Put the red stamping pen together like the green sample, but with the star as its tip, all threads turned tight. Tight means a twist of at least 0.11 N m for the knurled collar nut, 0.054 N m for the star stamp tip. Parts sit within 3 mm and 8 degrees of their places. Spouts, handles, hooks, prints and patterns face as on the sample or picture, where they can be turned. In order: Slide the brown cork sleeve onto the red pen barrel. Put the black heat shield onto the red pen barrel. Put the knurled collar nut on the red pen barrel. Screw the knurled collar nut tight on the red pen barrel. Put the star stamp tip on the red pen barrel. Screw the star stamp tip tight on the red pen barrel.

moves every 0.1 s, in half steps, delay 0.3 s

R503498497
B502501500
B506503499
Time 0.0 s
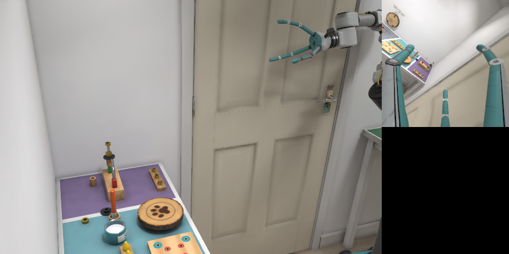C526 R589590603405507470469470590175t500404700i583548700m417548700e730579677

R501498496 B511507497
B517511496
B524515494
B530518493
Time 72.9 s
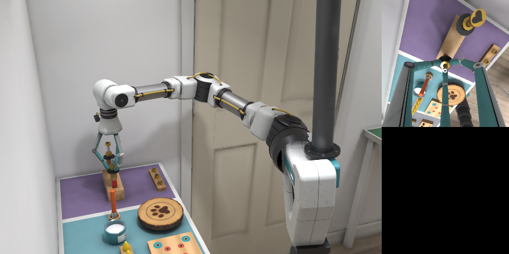C526 R431689547500600499595500532021t500483700i514509700m485508700e517623582

R502498499501508502500t500513495i483489493m518490492
R502496499501542502500
R502496499500582500500t500513496i483488493
R501496497500610500500m517489493e497494497
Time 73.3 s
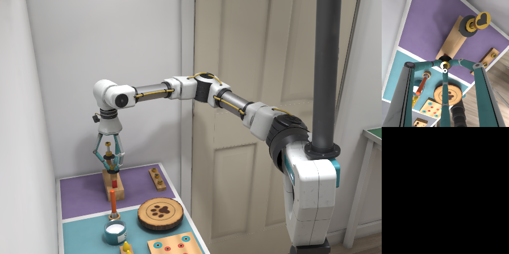C526 R431690547500600499594500534018t500484699i513508699m488507699e517623582

R501496497500622500500t500514495i482488492m517488492
R501496497500626500500i481488492m518488492
R502496499500628500500t500515495m518487492
R502496499500628500500i480488492e494494495
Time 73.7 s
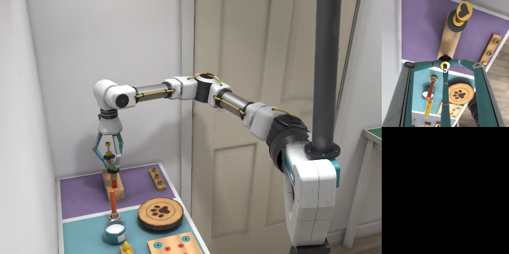C526 R431690547499600499599500489018t500484699i513508699m488508699e517622582

R503496497502628499500t500516495i480487491m519487491
R503496497500628500500
R503496497500628500500i479486491m520486491e497496497
R501496497500628500500
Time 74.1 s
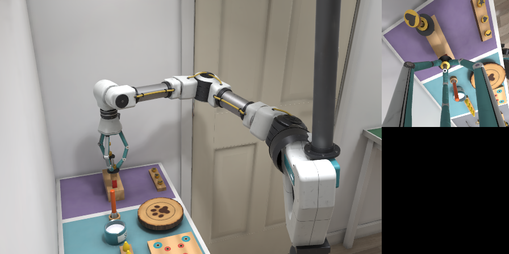C526 R431690547499600500566500425018t500484699i513508699m488507699e517621582

R501496497500628500500t500517494i478486490m520486490e496490495
R501496497500628500500t500518494m520485490
R501496497500620500500i477486490m521485490
R504496499500586500500
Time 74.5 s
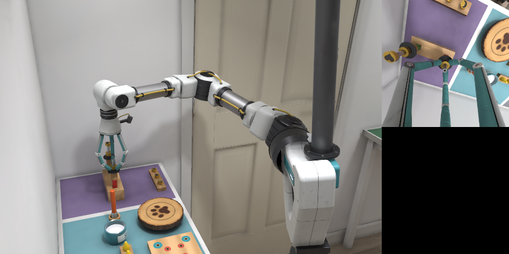C526 R431690547500600501498501400018t500483699i513507699m488507699e517620581

R503496497500546500500
hold
Rm520483490
hold
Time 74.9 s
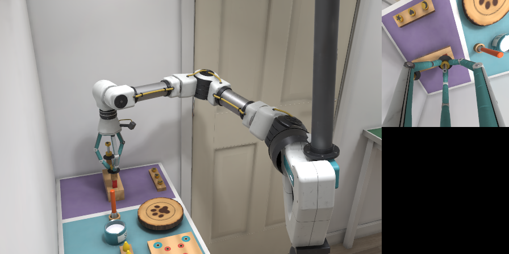C526 R431690547500600500440500420018t500483699i514507699m488507699e517620581

hold
R501496497500520500500t500522492i473485487m524481488
R501496497500540500500i472484487m525481487e496492495
R501496497500554500500i472483487
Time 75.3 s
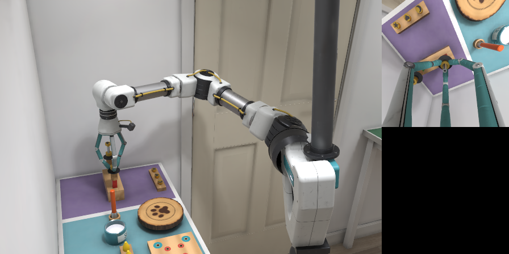C526 R431690547500600500437500422018t500483699i513507699m488507699e517620581

R503496497500558500500i473483487
R504496499500558500500
R504496499500560500500
R502496499502560499500i472484487m524479487
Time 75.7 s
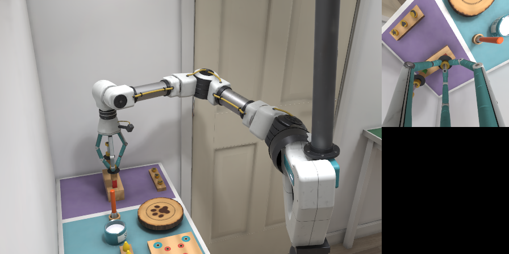C526 R431690547500600500422500437017t500483699i513507699m488507699e517618581

R504496499502560499500
R504496499500558500500i470486486m522477487
R503496497500556500500e499494498
R503496497500546500500i467489486m521481488
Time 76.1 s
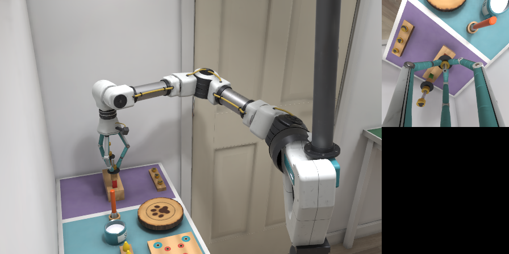C526 R431690547501600500406501467018t500483699i515505699m490508699e516618581

R503496495500536500500i465491486m520481489
R503496495500526500500
R503496497500496500500t501521492i464492486m519480489
Rt501521492i463493486m518479489
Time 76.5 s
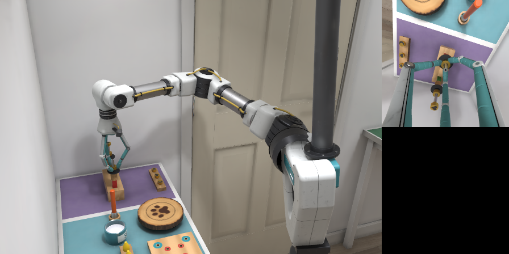C526 R431690548501600500400501497017t500484698i518503699m491506698e517617581

hold
hold
hold
R501496497500498500500t501515495i472494490m515486492
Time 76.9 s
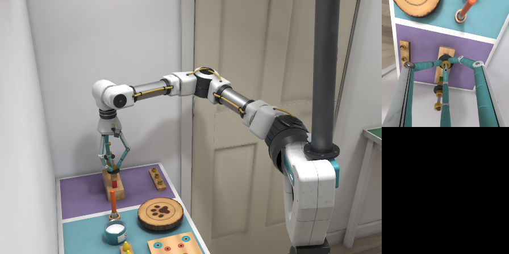C526 R431690548501600500400501498017t500485698i518505699m490506698e517618581

R501496497500496500500t500505499i490498498m505495498
R503494497t500499500i501500500m500501500
R503488495t500499500m499501500
R503476497502502499500t500498500i501501500m498501500
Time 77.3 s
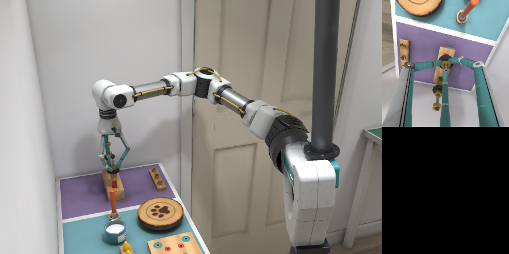C526 R431690548501600500400501496017t500485698i517505699m490506698e517618581

R501458497503504501500t500501500i499500500m501499500
R502432499501504502500t500498500i501501500m498500500
R505410503t500495500i502503499m493504500e505470494
R517396514500500500500t500495501i502505500e512464498
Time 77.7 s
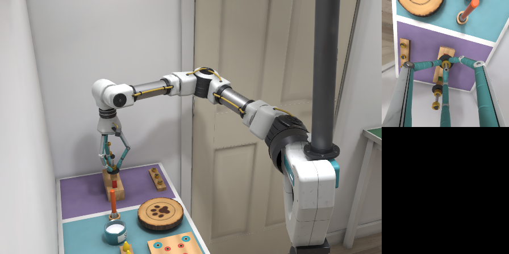C526 R431688547501600500400501495022t500482698i520506700m488508699e516617580

R534398527502492499500t500496501i500504500m494504501e521466508
R552418544506474500500i499503500e542480527
R569446560509454501500e561500546
R582472573515434501500e573516557
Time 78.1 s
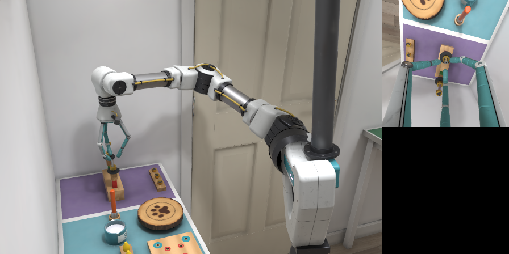C526 R432674549500600500400500497031t500478699i521510700m482511699e519611580

R588488579520422502500e580526561
R587496577521416500500e583530557
R584500574522414497500e582534552
R581506571523412495500e580536546
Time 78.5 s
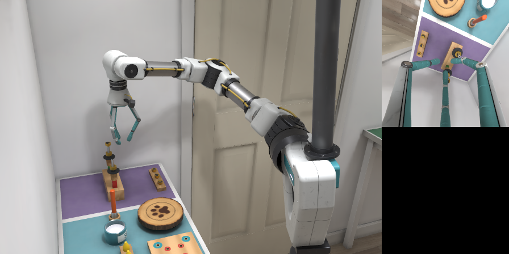C526 R443665560498600506405500470033t500477699i520512700m480512700e531612589

R576516566525412492500
R567534558526412490500
R559556548527414487500
R542580533529414485500
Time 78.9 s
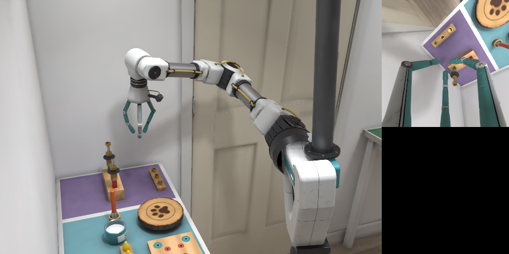C526 R457666573493598517431508428033t500477699i520512700m480512700e545618598

R526598517530416482500
R514612504529418480500
R508616498529422478500
R505608494524434482500
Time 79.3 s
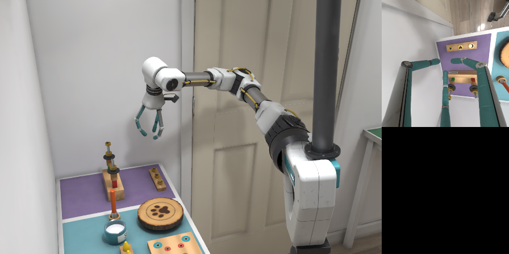C526 R465676582489595528476525406033t500477699i520512700m480512700e555626602

R505592494519450486500e506518505
R503568495512470492500
R503546497
R501524497
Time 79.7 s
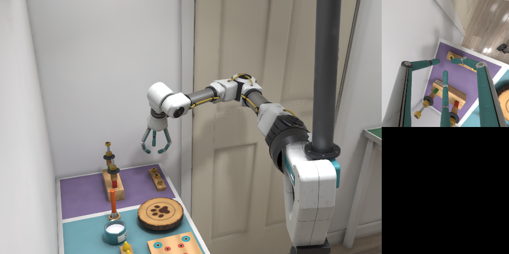C526 R466695583486592537520539410033t500477699i520512700m480512700e556631603

hold
hold
hold
hold
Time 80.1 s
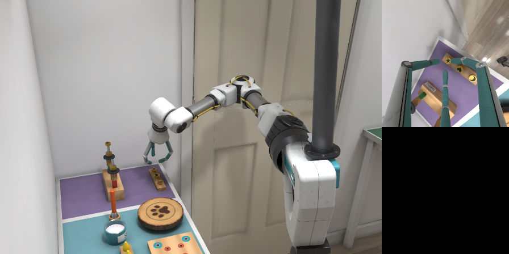C526 R466703583485591539530542414033t500477699i520512700m480512700e555632603

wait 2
R501502502491500497500
R499510509479500492500
R495516516467500488500
R494520521459500484500
R494522521455500483500
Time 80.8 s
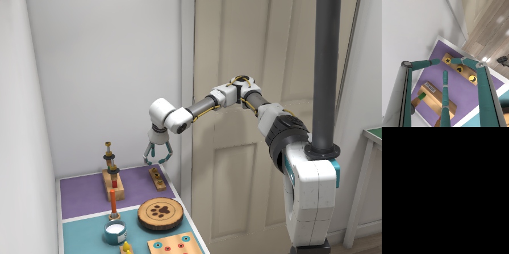C526 R466703583486592537530540413033t500477699i520512700m480512700e556632603

R493524517455500485500
R496524514465500488500
R497524509474500491500
R499524504
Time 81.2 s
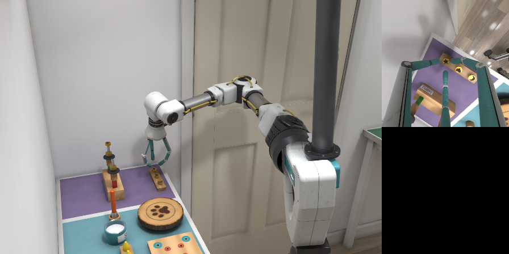C526 R466708585495599515532515407033t500477699i520512700m480512700e557632603

R501522502t500503500i498499500m503498500
R502520499t500508500i493496500m505497500
R501518497t500505500i496498500
R501512497t500505500i496498500m505497500
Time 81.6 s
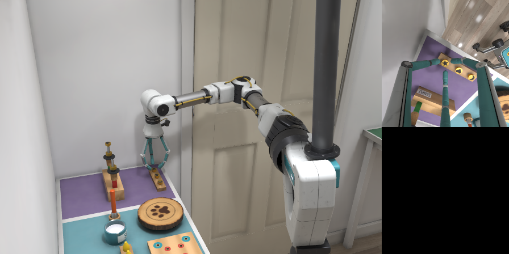C526 R465713586500600500533500405033t500477699i520512700m480512700e556633603

Rt500505500i496497500m505497500
Rm505497500
Rt500501499i499499499m502498499
Rt500505498i492496497m509495497
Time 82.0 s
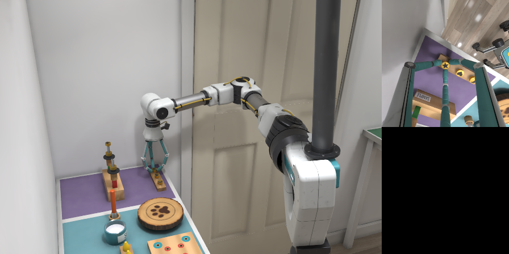C526 R465716586500600500533500405020t500484699i515509700m486508700e556633603

Rt500511496i486492494m515491493
Rt500514495i482490493m518489492
hold
hold
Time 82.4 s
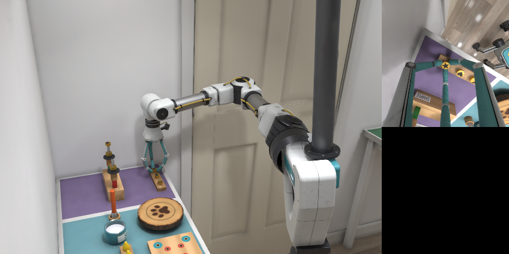C526 R465716586500600500533500405017t500485699i514508699m487508700e556633603

R501476496
R497454490
R484430476
R468416458e458468488
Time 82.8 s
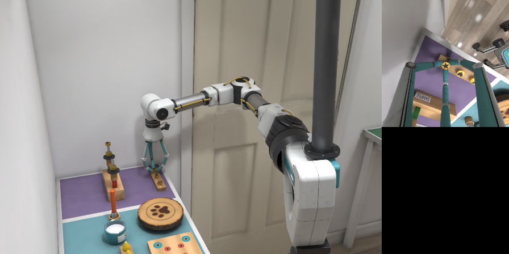C526 R465716586500600500533500405016t500486699i513508699m488507699e556633603

R451408438e436456478
R439404427
R435406420
R433406416499502498500
